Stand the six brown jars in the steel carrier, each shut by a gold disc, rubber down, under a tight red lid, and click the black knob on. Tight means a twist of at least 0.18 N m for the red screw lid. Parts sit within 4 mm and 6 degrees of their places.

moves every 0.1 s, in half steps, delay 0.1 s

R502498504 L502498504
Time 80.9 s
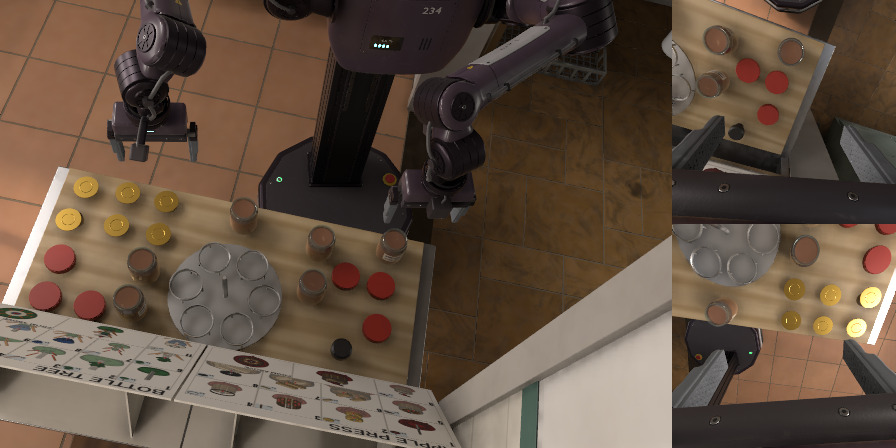C564 R456761400500600500400500493110e453688475 L570759376500600500600500507110e621689433

R502494504 L502494504
R501484503e501484494 L502484504e494488499
R501468503e500468493 L502470504e495472497
R502456504e501458494 L502458504e495462497
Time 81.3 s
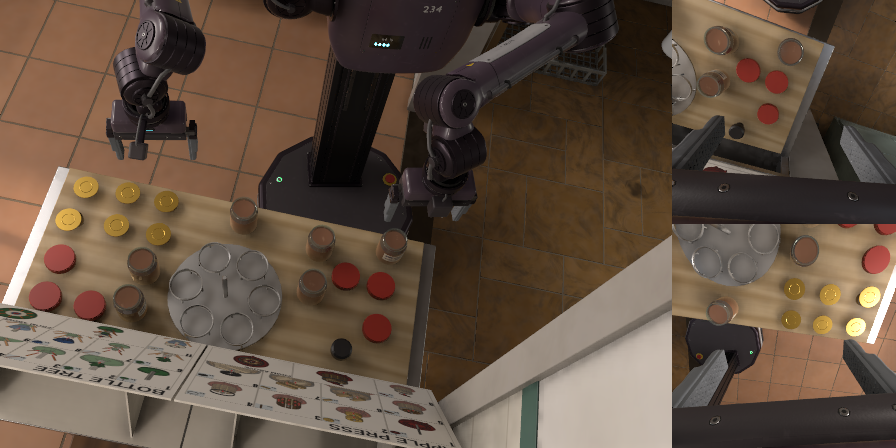C564 R455759400500600500400500493110e453687475 L570757376500600500600500507110e621688433

R504448505e504454493 L502450504e490458501
R503444502e507452493 L502446504e487456502
R503452502e504454493 L502452504e491460499
R502456504e503458492 L503456502e492462497
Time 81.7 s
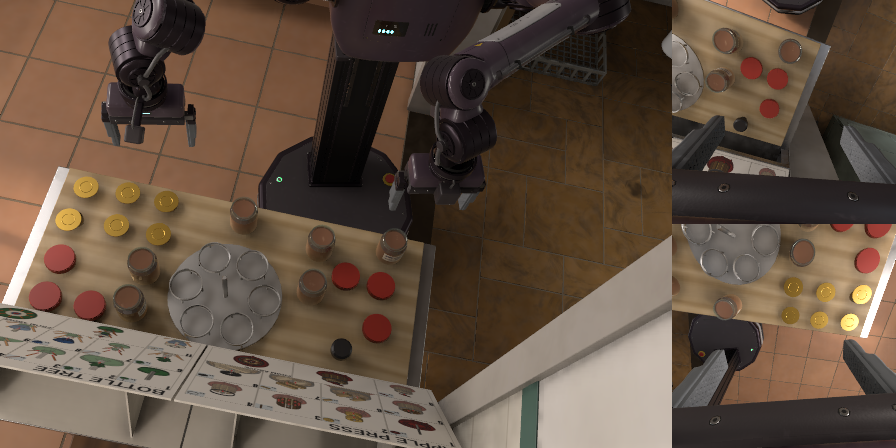C564 R456747400500600500400500493110e454677475 L570746377500600500600500507110e620678433

R502458504e501460494 L503460502e494462499
R503462502e500460493 L502462504e495464497
R503460502e501458494 L502460504e495462497
R502456504e501458494 L502458504e494460499
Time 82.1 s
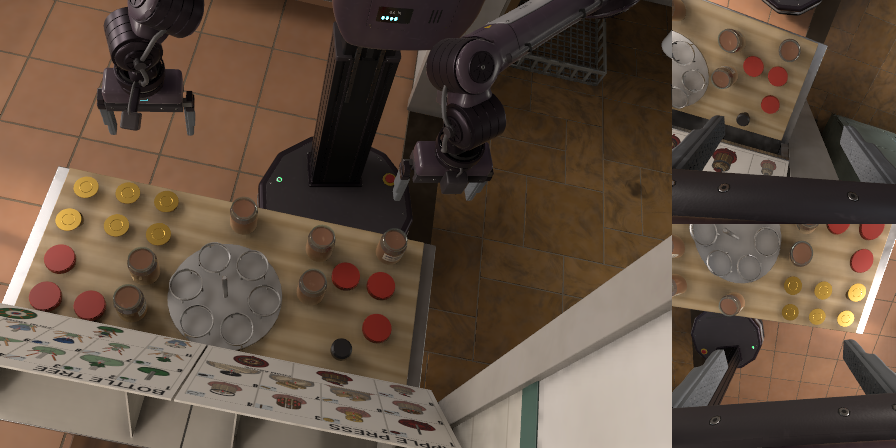C564 R456739400500600500400500493110e454668475 L570737376500600500600500507110e620669433

R502458504e501460494 L502460504e494462499
R502466504e498462492 L502466504e496466495
R502478504e497472493 L503478502e497476493
hold
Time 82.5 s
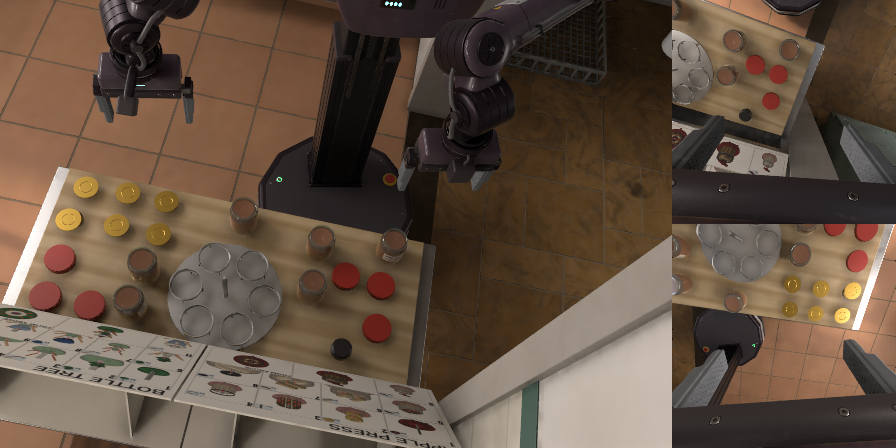C564 R456731400500600500400500493110e454659475 L570729376500600500600500507110e621660433

hold
hold
hold
hold
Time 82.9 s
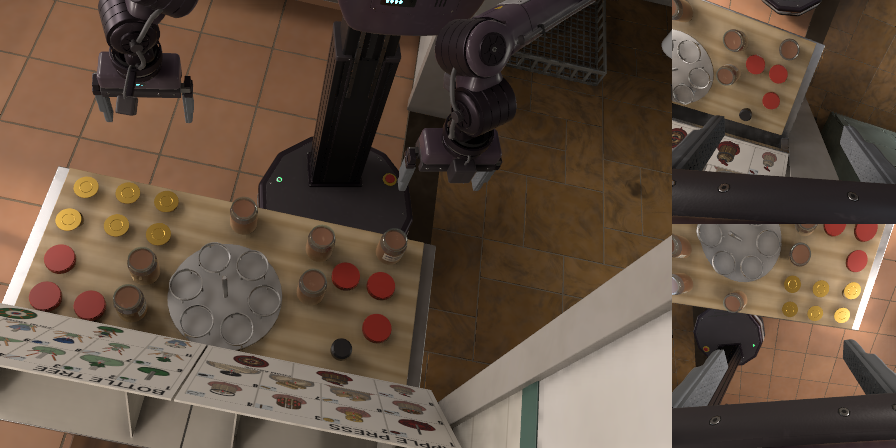C564 R456731400500600500400500493110e453658475 L570729376500600500600500507110e621659432

B502500498
B509501489
B519503475
B529505462
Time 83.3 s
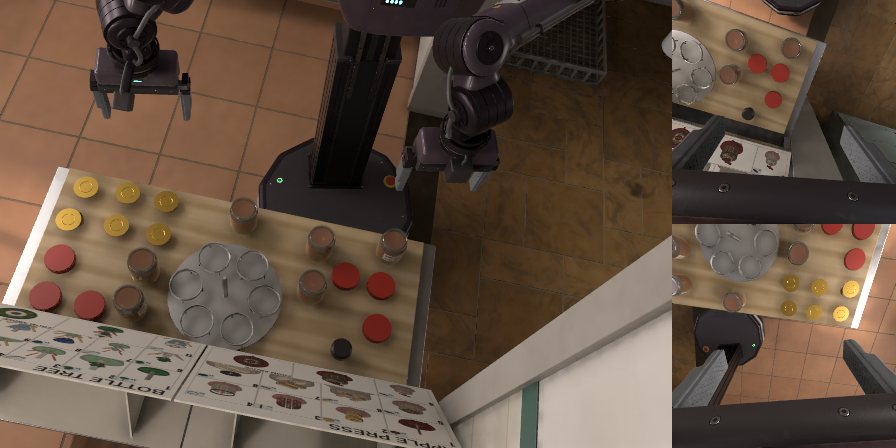C564 R454730401500600500400500496110e453658475 L568728375500600500600500504110e620659430

B536505454
L503502495 B539505451
B538505452
B533505458
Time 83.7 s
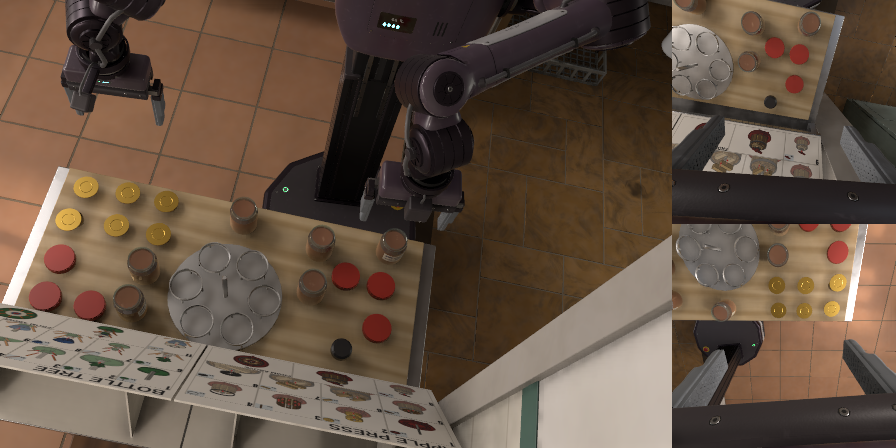C564 R443731400500600501400500510110e453658474 L553730358500600501600500490110e612659409

B523504469
B512502483
hold
hold
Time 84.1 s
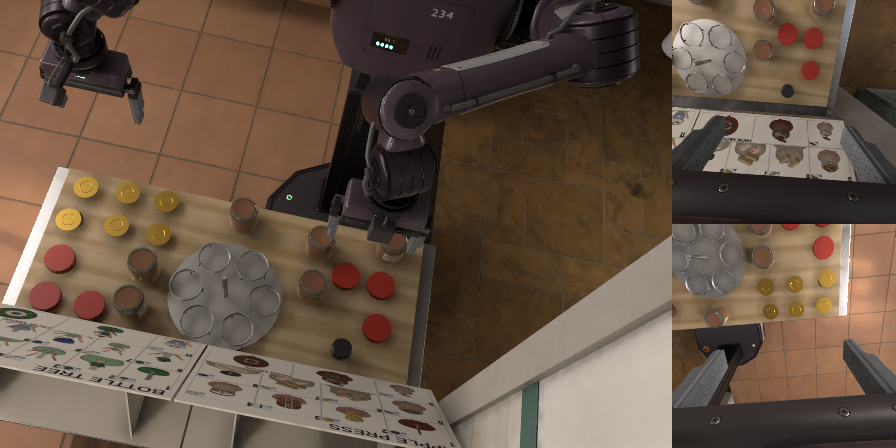C564 R437731402500600500402500518110e453658477 L542729351500600500598500482110e606659394

hold
hold
hold
hold
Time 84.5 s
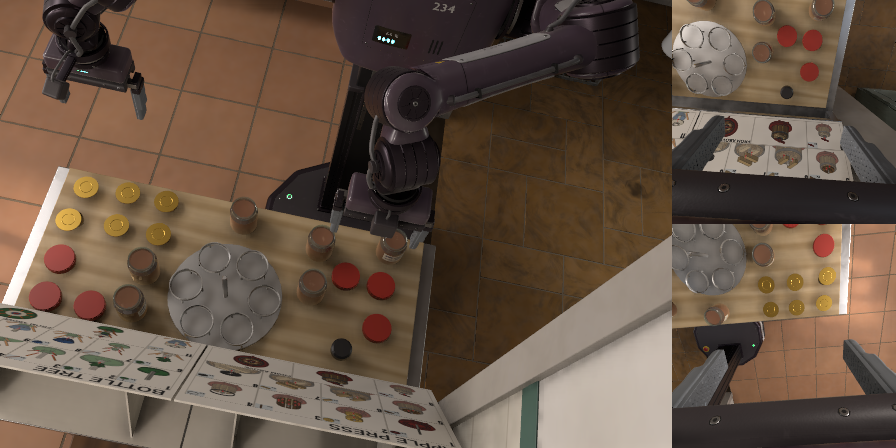C564 R438730403500600500402500517110e453658476 L543729352500600500599500483110e606659394

hold
hold
hold
hold
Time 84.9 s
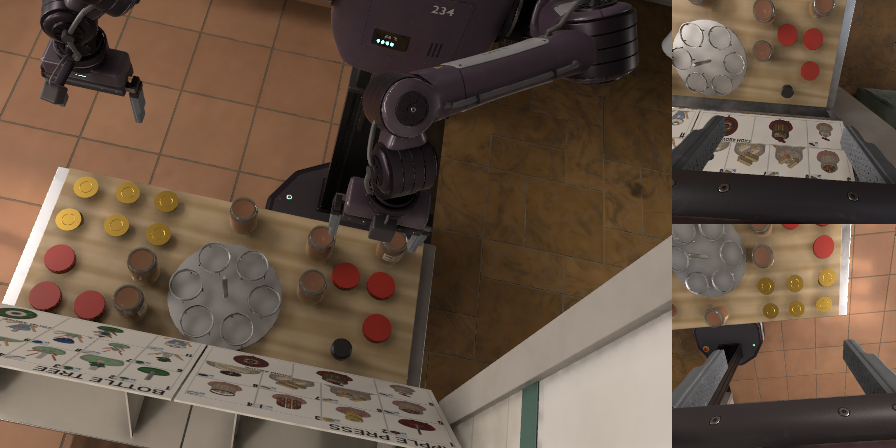C564 R437731402500600500402500517110e453658476 L543729352500600500598500483110e606659394

hold
R499500502
R493502507498502499500
R489504514498506499500
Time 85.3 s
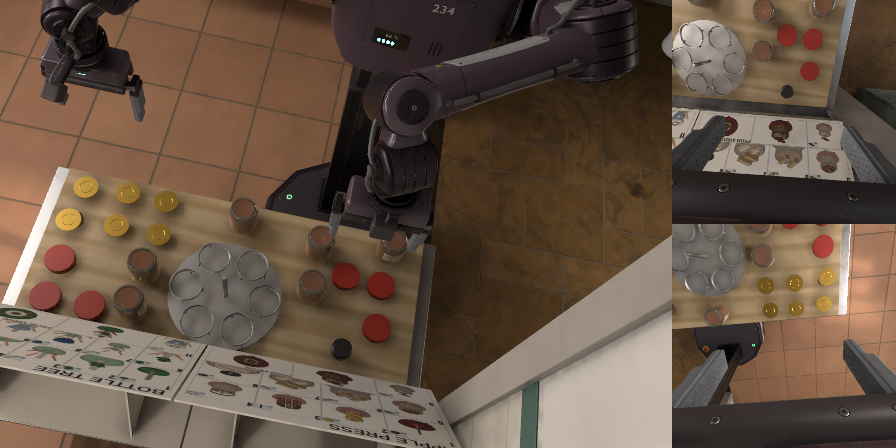C564 R437731402500600500402500518110e453658476 L543729352500600500598500483110e606659394

R485506521498506499500
R480510525497508498500
R478514528494510499500e491516523
R477520530495510497500e491518525
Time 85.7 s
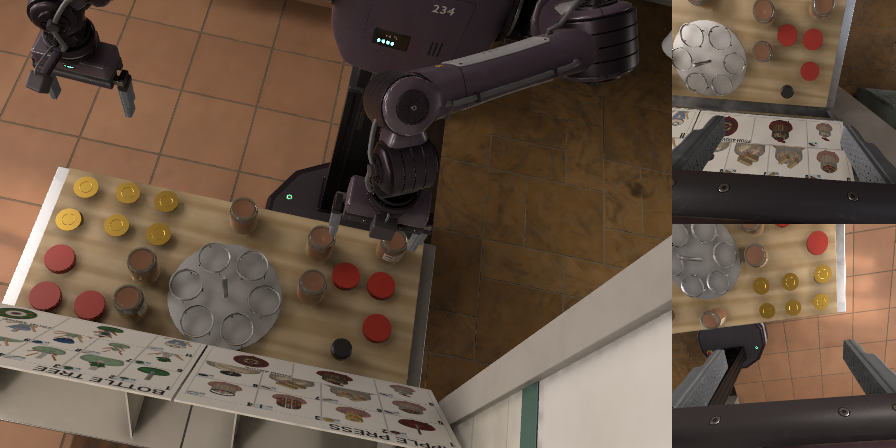C564 R432733406502600498403502523110e451661480 L543729352500600500598500483110e606659394

R474526534496510495500e489524526
R474534534496510495500
R477540533494510494500
R484546533495510492500e481544526
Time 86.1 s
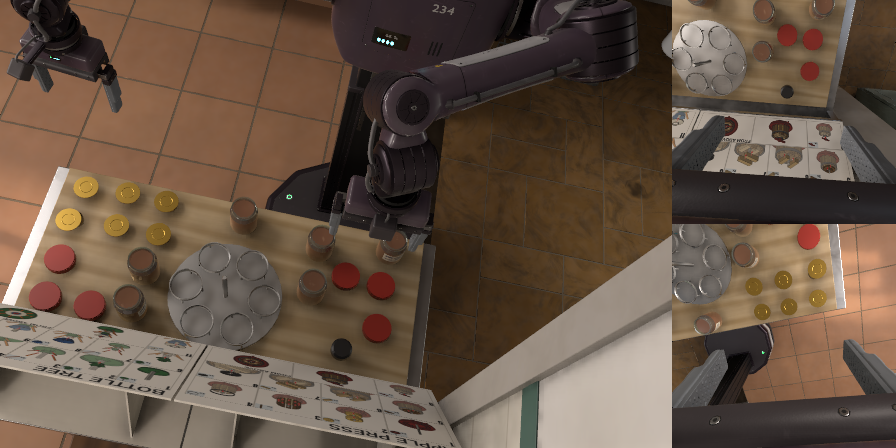C564 R426740413506600494405507530110e449666487 L543729352500600500598500483110e606659394

R491554530495508492500e481550523
R499560525496506491500e480554521
R506564518497504489500e478556512
R514570508497502489500e479558508
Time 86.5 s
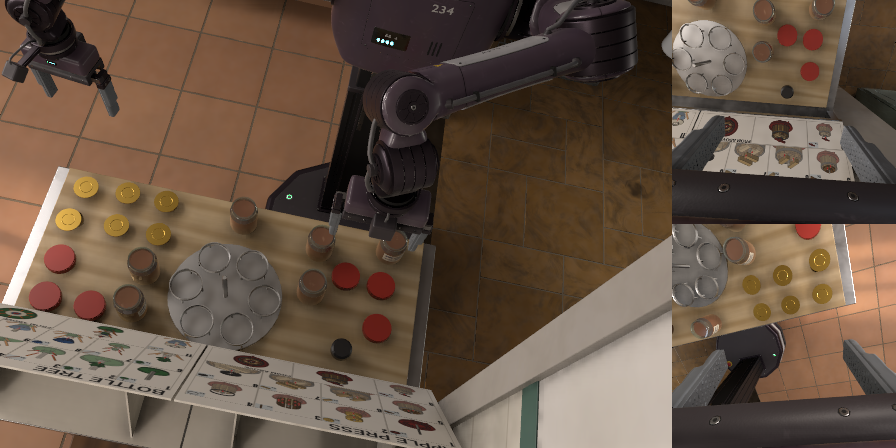C564 R424752419512599490408515535110e445677494 L543729352500600500598500483110e606659394

R522572502496500491500e480560502
R531572496498496492500e480562495
R538570488498492492500e480564487
R543566480498490492500e480562478
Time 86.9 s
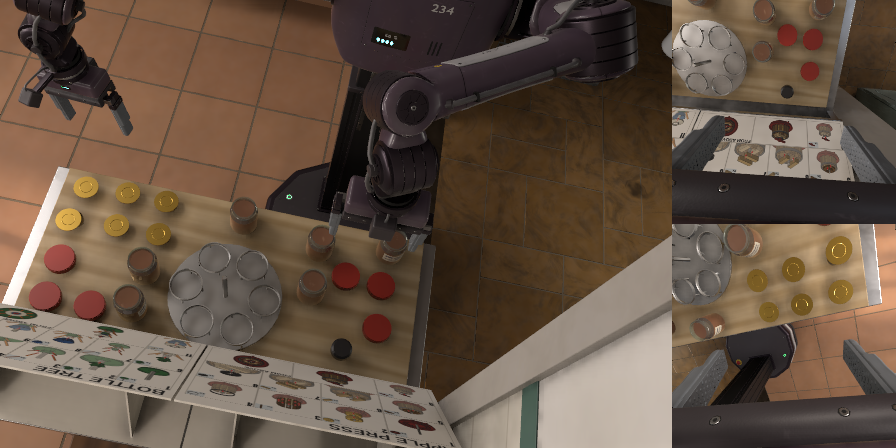C564 R428769418520597489409523534110e441689495 L543729352500600500598500483110e606659394

R547560473500488493500e480556471
R550556470500486496500e482550461
R549548467500484500500e484542457
R548542468499482502500e487536457
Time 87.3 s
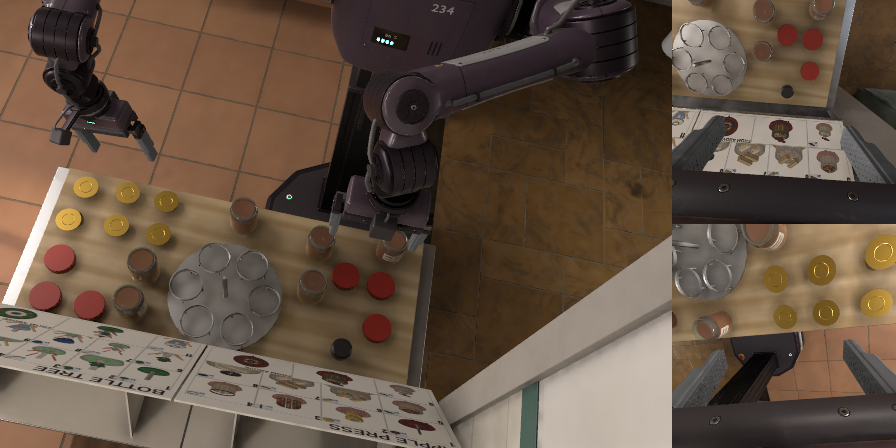C564 R438782412526596491407527525110e437701490 L543729352500600500598500483110e606659394

R546536467501480503500e487526452
R541530469501480506500e491520450
R535524470500480507500e492516453
R529518473499480509500e495512455
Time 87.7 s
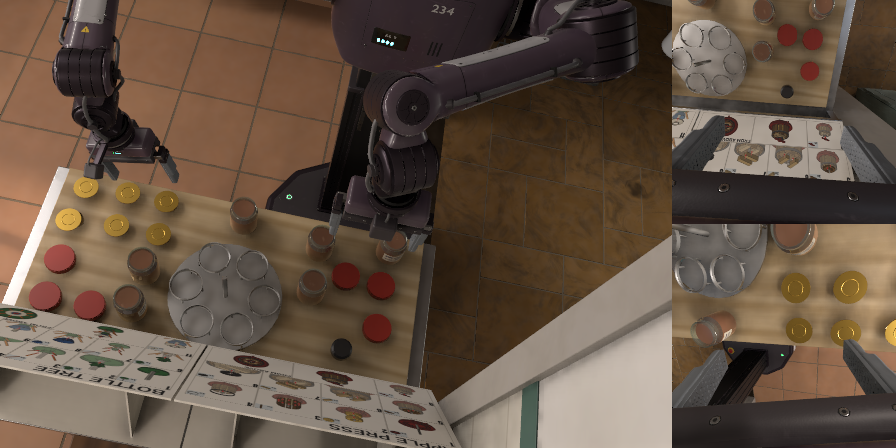C564 R447790404524597495404524510110e435707481 L543729352500600500598500483110e606659394

R522512476500482512500e496500453 Le491500499
R516508477502484513500e495494455
R510502476499482516500e499488452 Le490502501
R504500482500484514500e499486460 Le489502503
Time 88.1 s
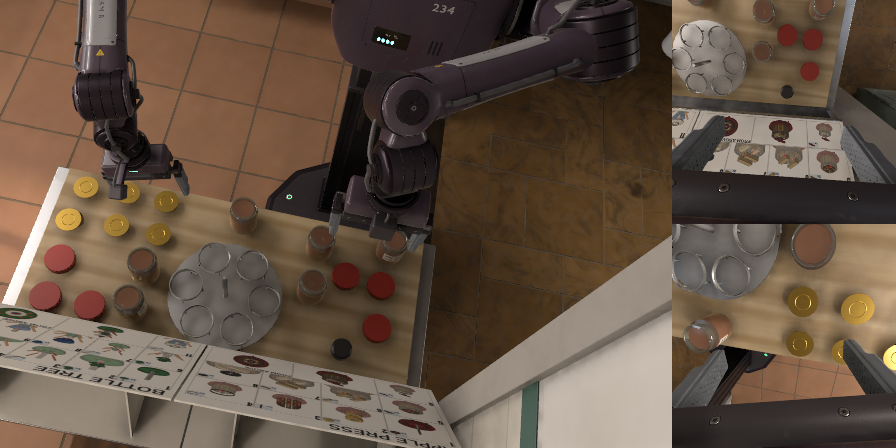C564 R451793398516599498401516497110e435707472 L543729352500600500598500483110e606658394

R501500487500488514500e501486468
R497496489502490513500e502484471
R495494492500490512500e503484476
R494494494501492510500e502486478
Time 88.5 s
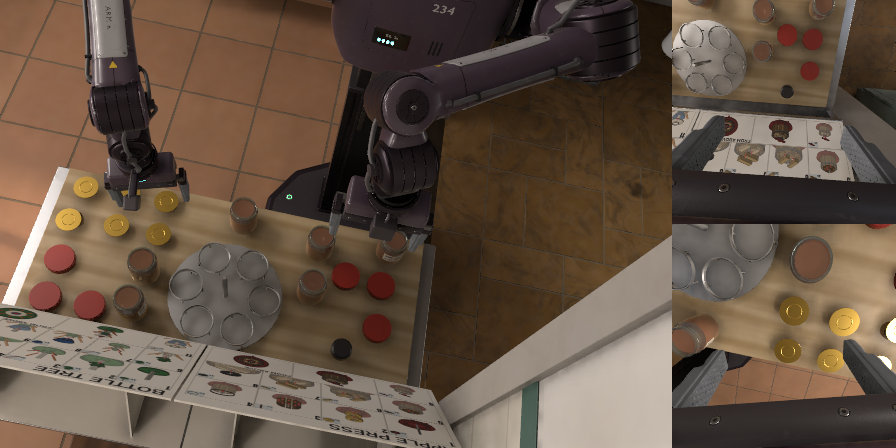C564 R451793395506600500401506488110e435704465 L543729352500600500598500483110e606658395

R496494495499494509500e503488480
R498496496500496507500
R498498499
hold
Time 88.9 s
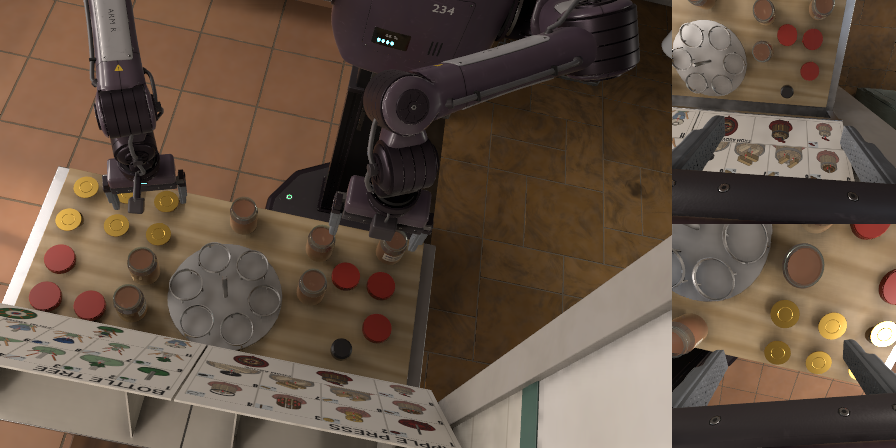C564 R449793393501600500401501484110e435702463 L543729352500600500598500483110e606658395

hold
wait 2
R503496502
R505496503499498502500
R507496504
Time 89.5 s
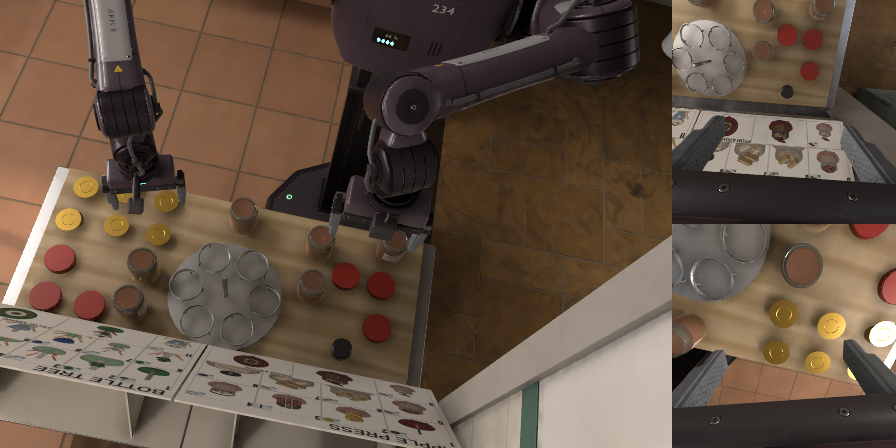C564 R449793393501600500401501484110e435702462 L543729352500600500598500483110e606658395

hold
hold
R502526501500502500460 L522526495500534500462e511494505
R502554501500500500460 L543552487500570500500e527488505
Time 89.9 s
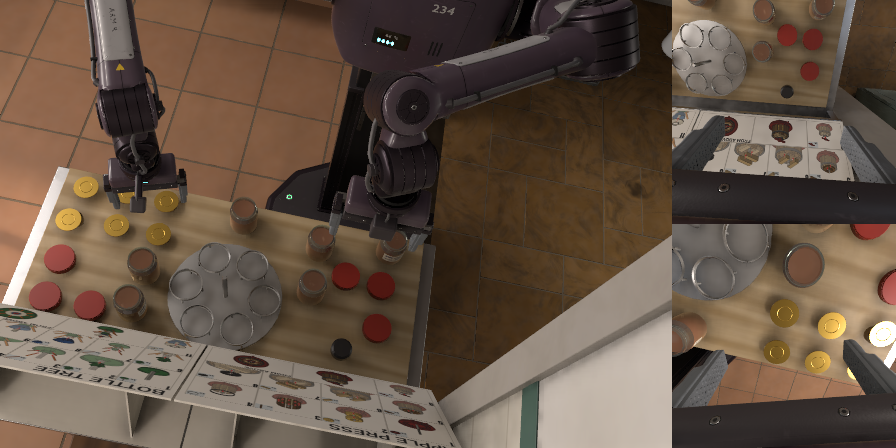C564 R450792394500600500401500483110e435702463 L543729352500600500598500483110e606658395

R503566502500500500460 L553562486500582500500
R504562500 L552560488502580501500
R503564502500500500466 L550562488501580498500
R501564503e502526478 L547560489501582498500e504506493
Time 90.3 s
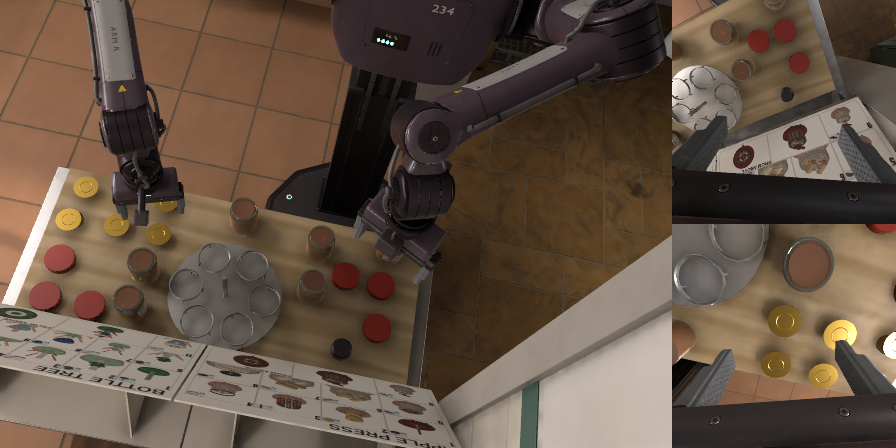C564 R450806394500600500401500483088e435704459 L553741349500600501574500432098e614657394

R501562503 L543560491501582498500e512518484
R501556506 L540558492499580497500e522538469
R502532501 L543560491499580497500e521544466
L544560490500582496500e518540471
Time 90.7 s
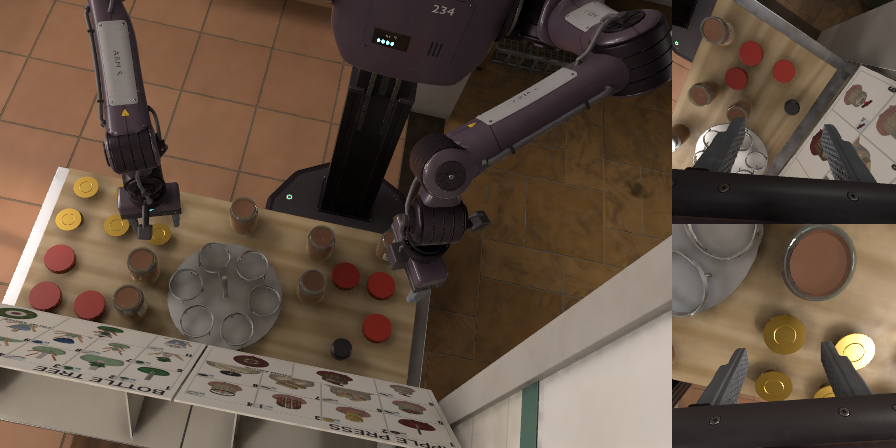C564 R449820394500600501401501483068e436709454 L561755346503600500520500402072e619661391

L541560490499582494500e516540475
L538560493498580496500e516540477
L535560493496580495500e519544477
L533560492494582494500e521546478
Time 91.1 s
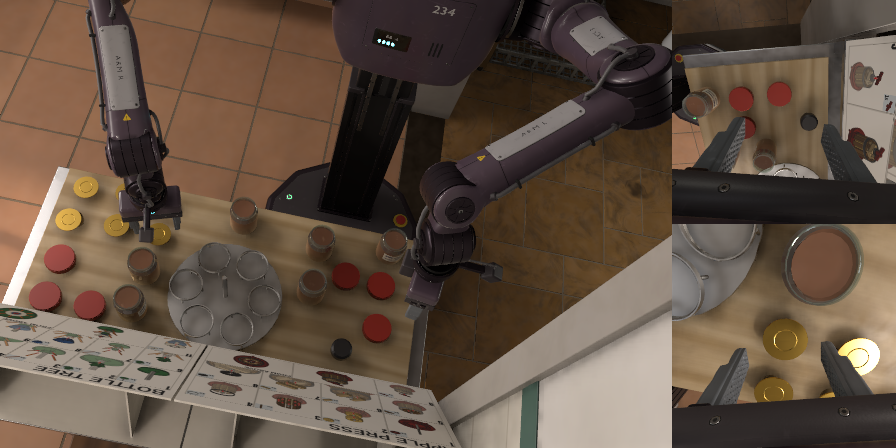C564 R450821394500600500401500483068e436709454 L570769344505600498460500408072e624670385

L533560492494582494500e524546480
R503498502 L532562494493582496500e529546483
L530562493490580496500e532546487
L528562494488580497500e531540491
